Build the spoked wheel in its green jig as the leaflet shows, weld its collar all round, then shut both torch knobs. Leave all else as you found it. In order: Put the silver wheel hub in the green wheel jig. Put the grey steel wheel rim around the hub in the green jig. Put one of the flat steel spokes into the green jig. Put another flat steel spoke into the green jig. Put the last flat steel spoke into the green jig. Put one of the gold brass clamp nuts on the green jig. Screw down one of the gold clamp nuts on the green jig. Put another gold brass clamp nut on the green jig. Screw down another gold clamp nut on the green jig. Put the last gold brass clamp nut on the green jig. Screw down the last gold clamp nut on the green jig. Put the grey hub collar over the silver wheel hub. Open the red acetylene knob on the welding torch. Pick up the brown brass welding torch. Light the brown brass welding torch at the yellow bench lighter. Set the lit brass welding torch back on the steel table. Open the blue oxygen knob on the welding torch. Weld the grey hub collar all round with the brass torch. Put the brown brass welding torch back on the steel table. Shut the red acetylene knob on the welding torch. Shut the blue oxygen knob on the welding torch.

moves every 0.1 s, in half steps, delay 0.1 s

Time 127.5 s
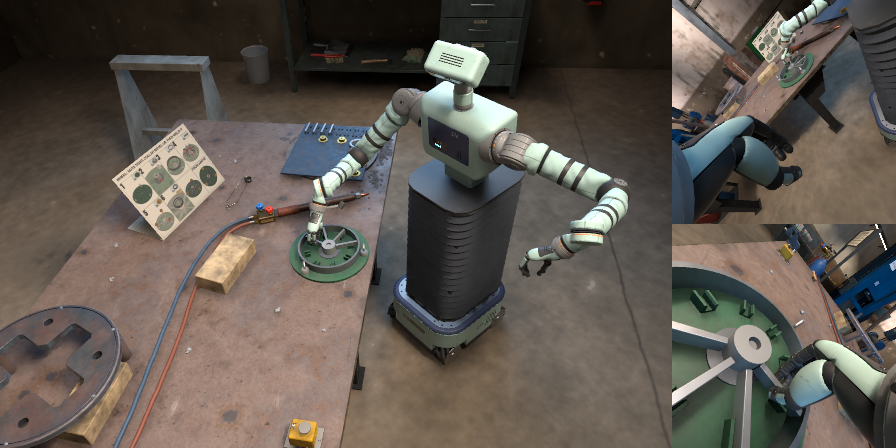C543 R460836592495600502456499410006t513528604i518548605m503546605e504803678 L625785495500600500598500479019t513476604i518444606m503445605e691756543

R498458503t500498500i500503500m500504501
R497434515t500494500i500506500m500509500
R493424539500504500500t500496500
R487434566498510499500e490490539
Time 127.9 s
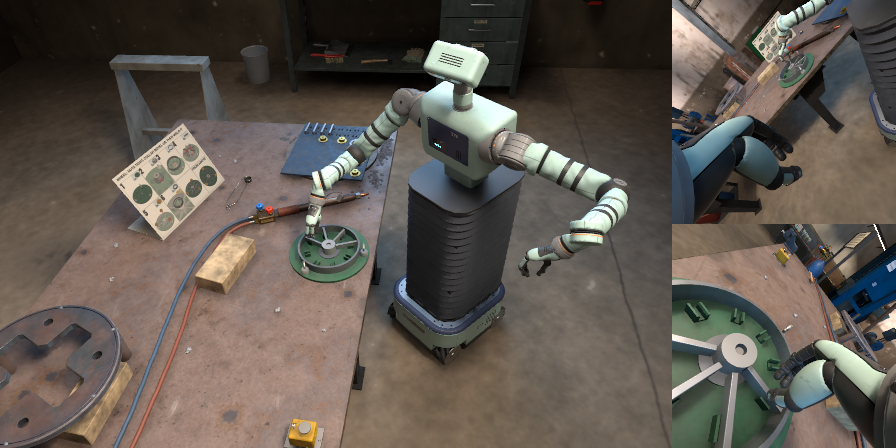C543 R459822598494600502454499411018t513523604i518554605m503555605e501801681 L625785495500600500598500479019t513476604i518444606m503445605e691756543

R479456587498516499500m500502500
R476478600500520500500
R475492604500522500500
R476498607501522498500
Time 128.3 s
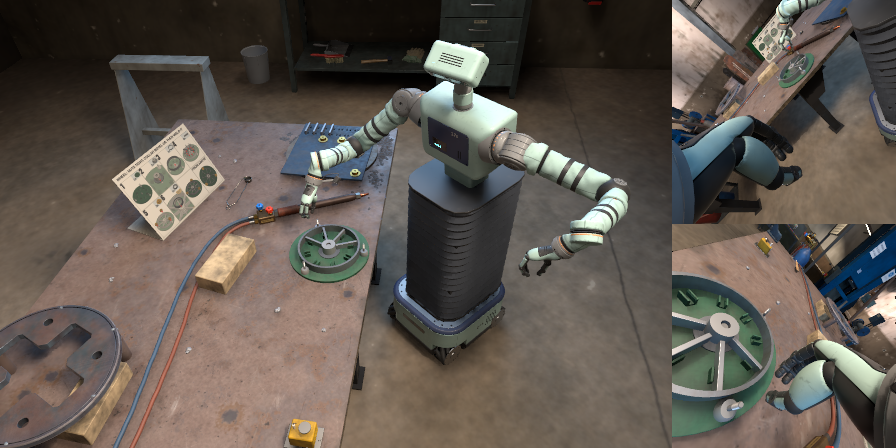C543 R454818616495600501442498418020t513523604i518555605m503556605e503800696 L625785495500600500598500479019t513476604i518444606m503445605e691756543

R476498607501522498500
R476498607500522500500e527496567
R477498605500522500500
R481500606500522500500
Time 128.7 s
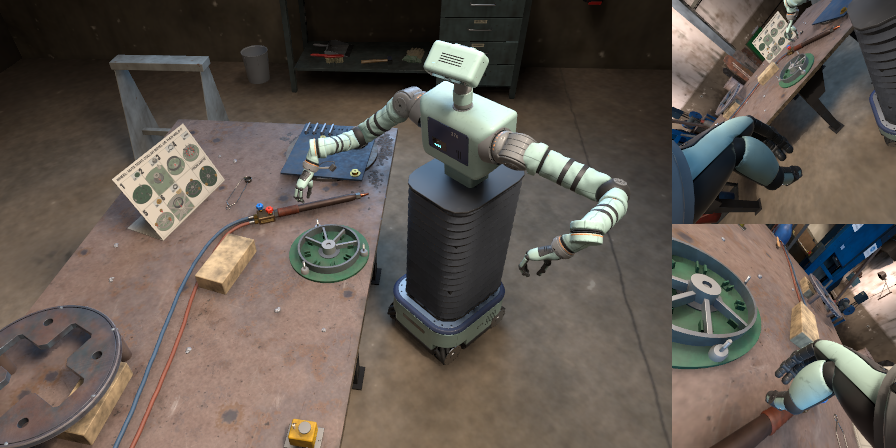C543 R449818640495600502430498429020t513523604i518555605m503556605e508799712 L625785495500600500598500479019t513476604i518444606m503445605e691756543

R486500606500520500500
R492498608500520500500e542490560
R497498607498522499500e545492555
R502498608500522500500e549490553
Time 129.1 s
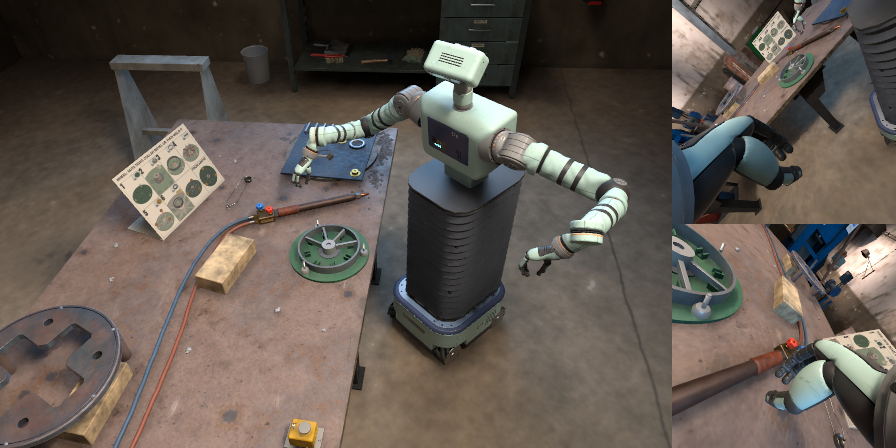C543 R447818663496600501419497441020t513523604i518555605m503556605e518796726 L625785495500600500598500479019t513476604i518444606m503445605e691756543

R505498607501522498500e549490548
R506498605501522498500
R507500607500520500500
R508500605500520500500
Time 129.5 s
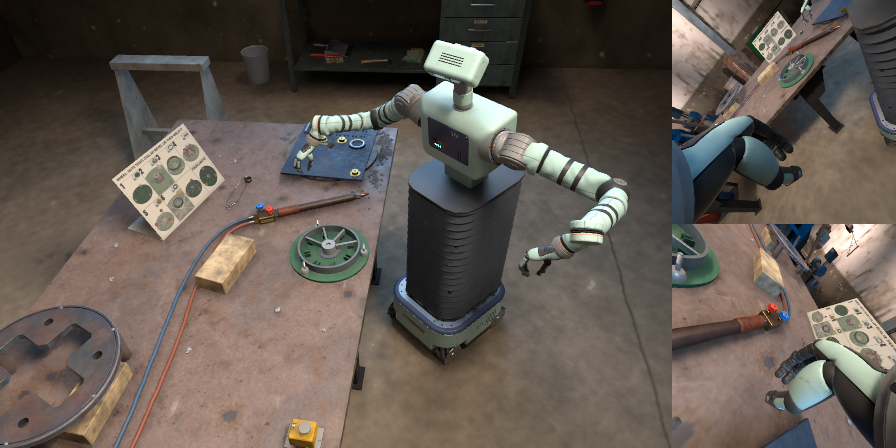C543 R449818690497600501410497457020t513523604i518555605m503556605e530794736 L624785495500600500598500479019t513476604i518444606m503445605e691756543

R507498607501522498500
R507498607501522498500e545492523
R508500605500522500500
R510500606500522500500
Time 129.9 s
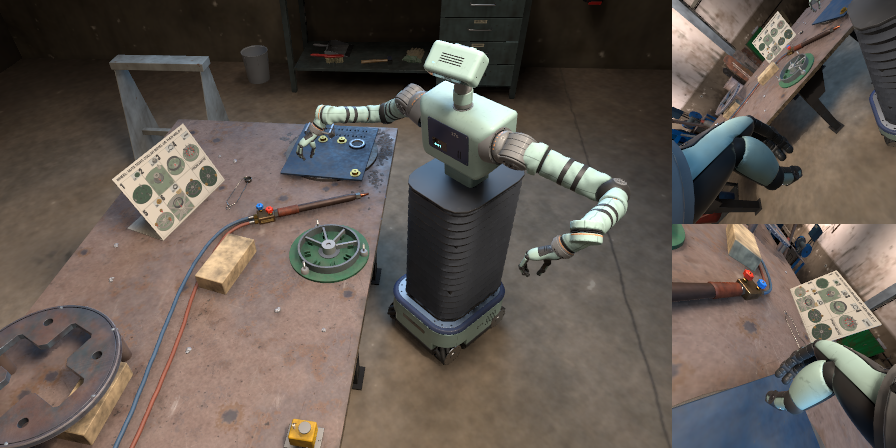C543 R450818710497600501404498470020t513523604i518555605m503556605e540792742 L625785495500600500598500479019t513476604i518444606m503445605e691756543

R515498607500522500500
R518498604501520498500
R522498602501520498500e535492512
R528498601500522500500e538496509
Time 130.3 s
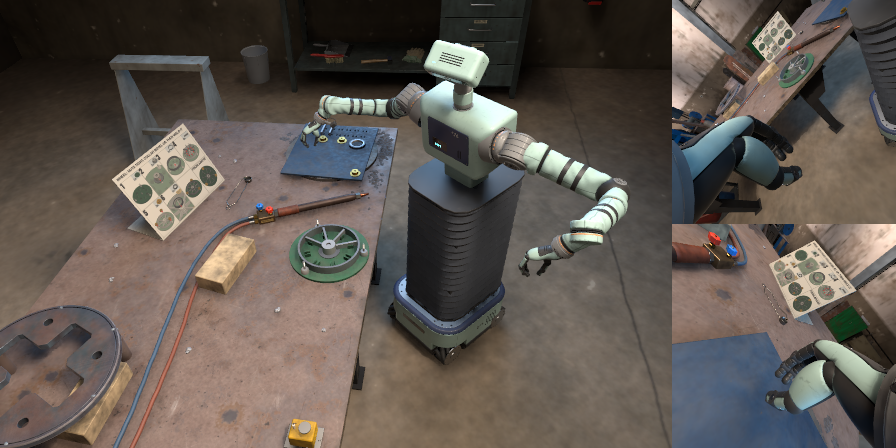C543 R454818734498600501401498486020t513523604i518555605m503556605e549789746 L625785495500600500598500479019t513476604i518444606m503445605e691756543

R533500600500522500500e539492510
R537500598501522498500e538490509
R539498599499522497500e533490508
R537498598498520499500
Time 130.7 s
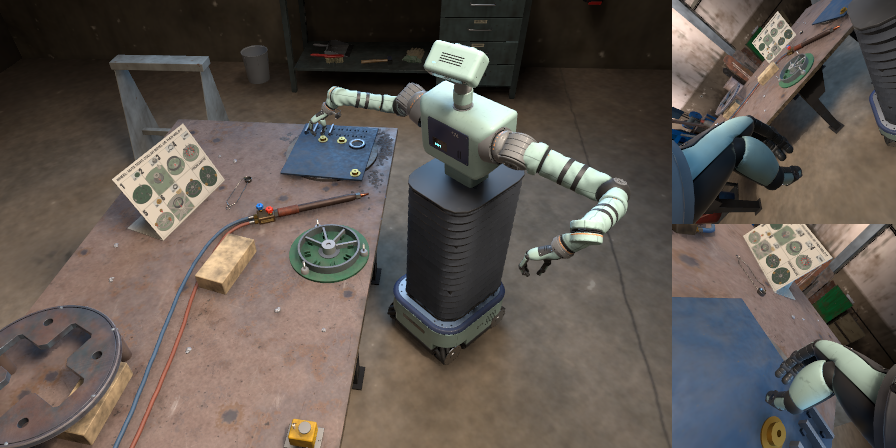C543 R464818759499600500400499505020t513523604i518555605m503556605e557787748 L625785495500600500598500479019t513476604i518444606m503445605e691756543

R536498592500520500500
R534498586501520498500
R528498572501516498500
R522500556501512498500
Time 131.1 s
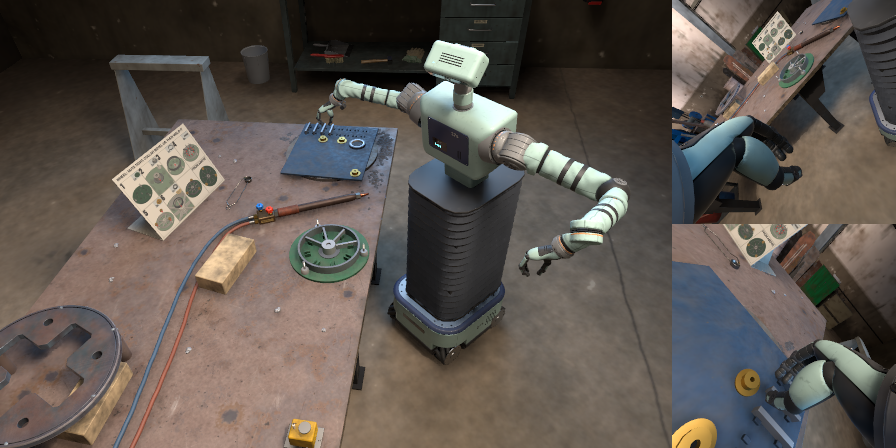C543 R470818775500600499401500517020t513523604i518555605m503556605e561784749 L625785496500600500598500479019t513476604i518444606m503445605e691756543

R517500546501510498500
R512500535500508500500
R509504526
R507504514
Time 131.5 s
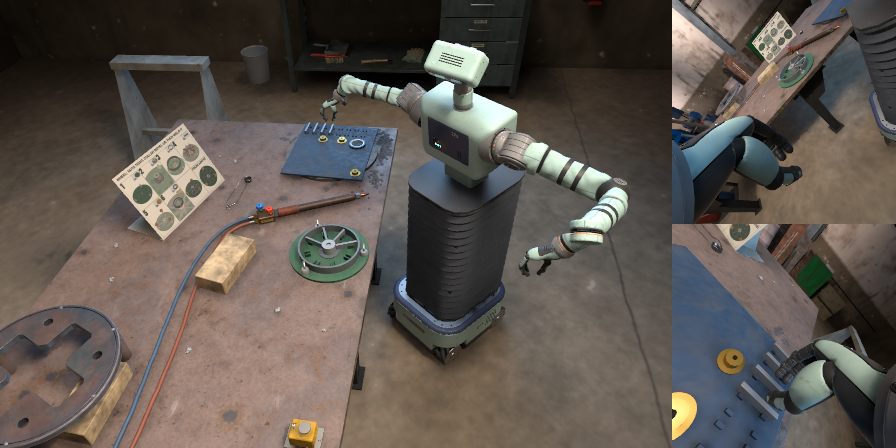C543 R474820784500600499402500522020t513523604i518555605m503556605e562783750 L625785496500600500598500479019t513476604i518444606m503445605e691756543

hold
hold
R500498500
hold
R498512499
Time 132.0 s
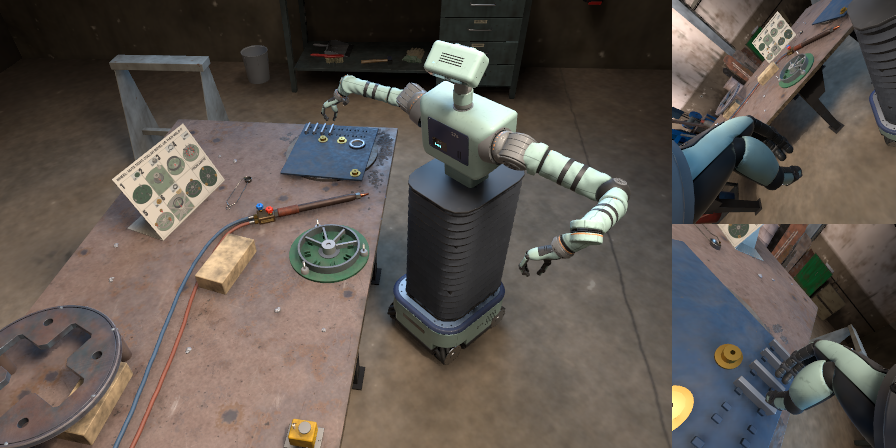C543 R474820784500600499402500522020t513523604i518555605m503556605e562783750 L625785495500600500598500479019t513476604i518444606m503445605e691756543

R498534499503500499500e493524486
R499546502
R497546501
R500540500t500505500i500496500m500495500
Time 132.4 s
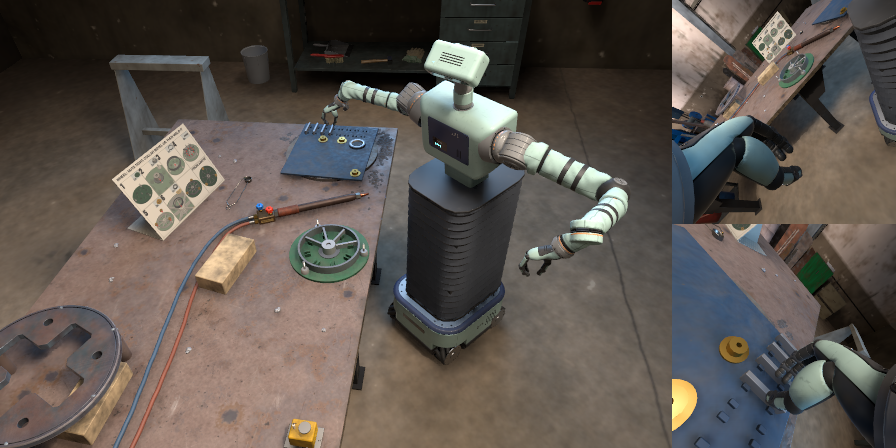C543 R473829784500600500402500522020t513523604i518555605m503556605e560788747 L625785495500600500598500479019t513476604i518444606m503445605e691755543

R500530500
R500518500i500496500m500495500
Rt500504500i500495500m500495500
Rt500504500m500496500
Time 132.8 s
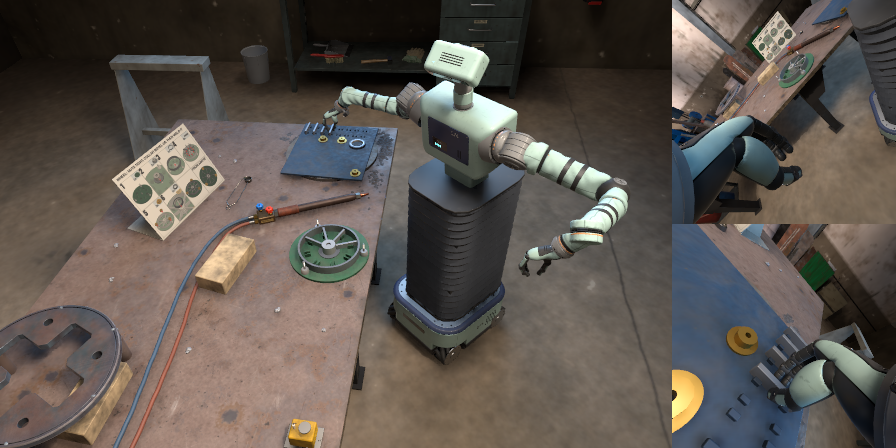C543 R473834784500600500402500522010t513528604i518551605m503550605e560790745 L625785495500600500598500479019t513476604i518444606m503445605e691755543

R500498500t500501500i500499500m500499500
Rt501507498i500496499m500499499
Rt501514494i500492496m500496497
Rt502519492i499489495m500494497
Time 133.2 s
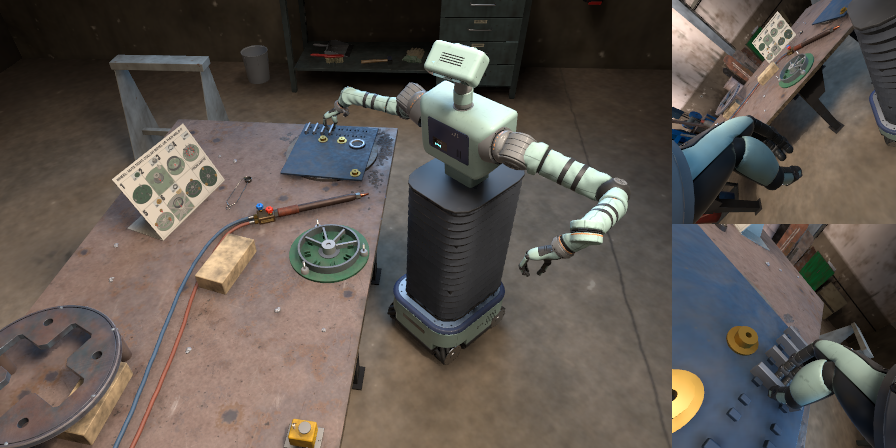C543 R474834784500600500402500522004t513532604i518548605m503548604e560790745 L625785495500600500598500479019t513476604i518444606m503445605e691755543

R500498500i499489495
R500490500t502520491i499487494m501493497
R500474500t503521490i500486494
R500462500m501492496
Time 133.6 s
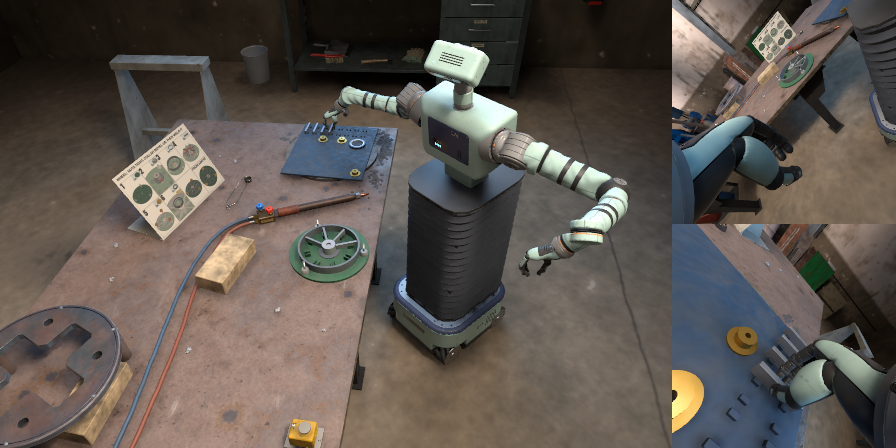C543 R474832784500600500403500522003t513532603i518547604m504548604e560789746 L625785496500600500598500479019t513476604i518444606m503445605e691755543

R500456500
R500458500
R500466500t502519491i496488494m500492496
R500478500
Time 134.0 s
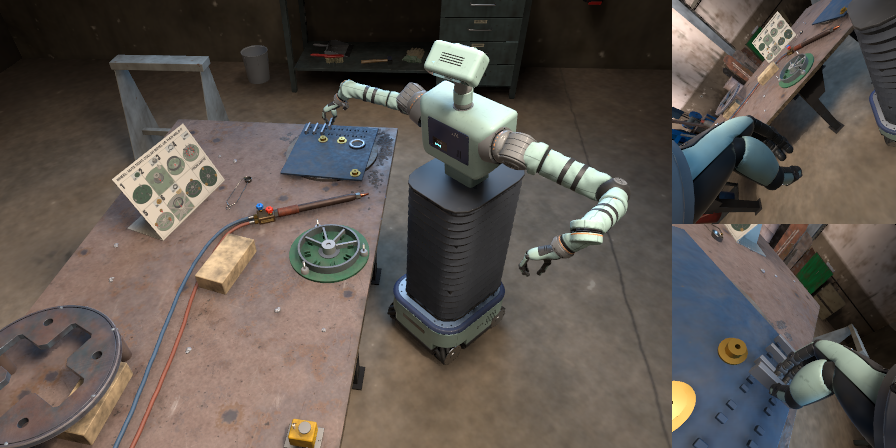C543 R474824784500600500402500522002t513532603i520547604m504548605e561785749 L625785496500600500598500479019t513476604i518444606m503445605e691755543

R498488499t502518493i497489495m500493497
Rt502517493i500488495
Rt502518492
Rt502518492
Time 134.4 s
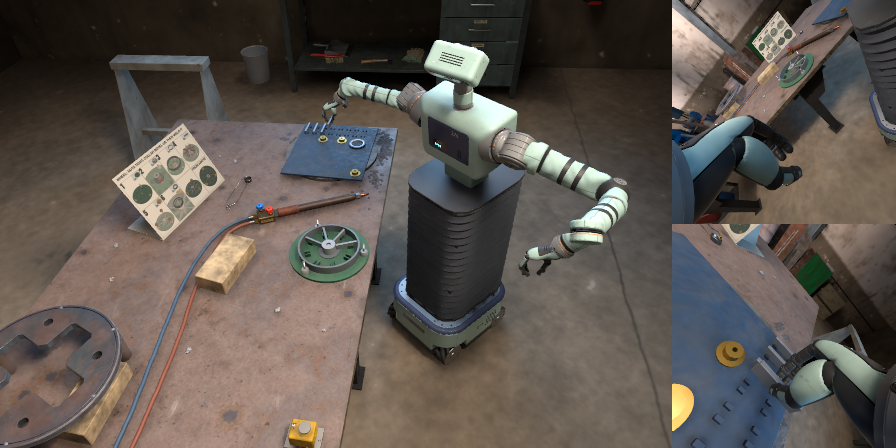C543 R473823784500600500402500522003t513532603i518548604m504548605e561785749 L625785496500600500598500479019t513476604i518444606m503445605e691755543

hold
Rt502516493
R501498498
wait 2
R494482481500496500500
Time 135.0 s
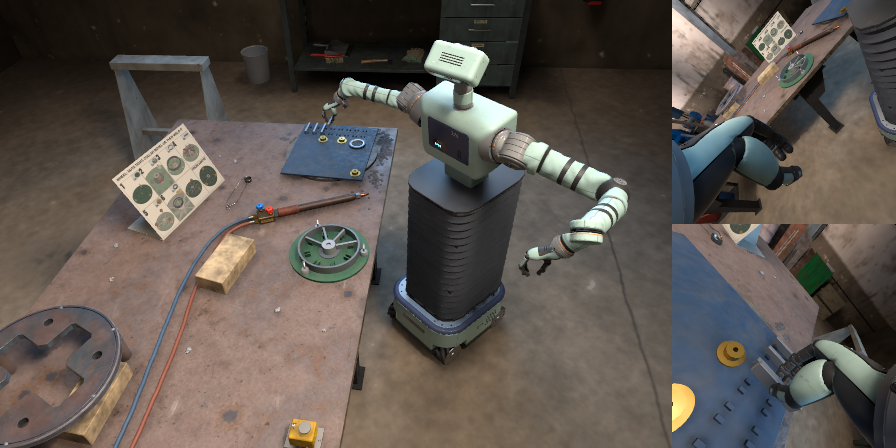C543 R474823784500600500402500522003t513532603i518548604m504548605e562785749 L625785496500600500598500479019t513476604i518444606m503445605e691755543

R485470458500490500500e500500500
R477476434499482502500
R469486414499476502500
R465494406499472502500
